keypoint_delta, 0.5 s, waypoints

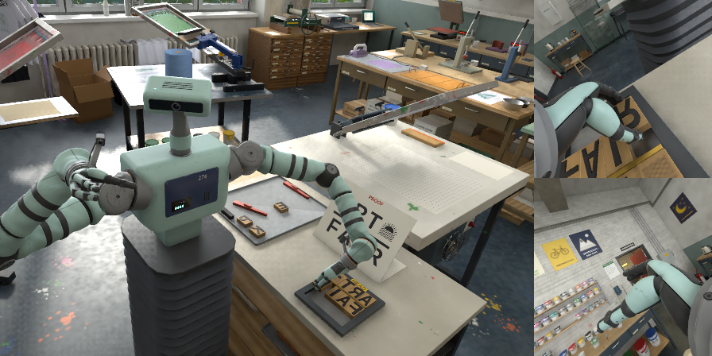R -241 406 638, 93 -3 -38, -36 -35 -86, 81, tips 13 -10 103, 18 89 104, 3 90 105. L 289 1031 1099, -20 95 25, 77 0 64, 55, tips 13 -6 105, 18 -73 105, 4 -73 105. Base. Camera 1083, 4 49 87, 100 -9 0

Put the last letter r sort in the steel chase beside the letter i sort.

R500500500501500500500500500 L502514499487499490508498508t501480498i499512500m500508499 B500500500
